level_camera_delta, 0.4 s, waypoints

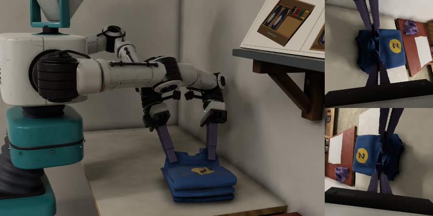R 157 414 1189, -7 83 -55, -16 53 83, 7. L 37 415 1166, 33 82 -46, 16 -53 -83, 6. Base. Camera 489, 0 21 98, 100 -2 0

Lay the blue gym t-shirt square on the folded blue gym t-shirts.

R501502502506500502532 L500501502506500501534 B500500500
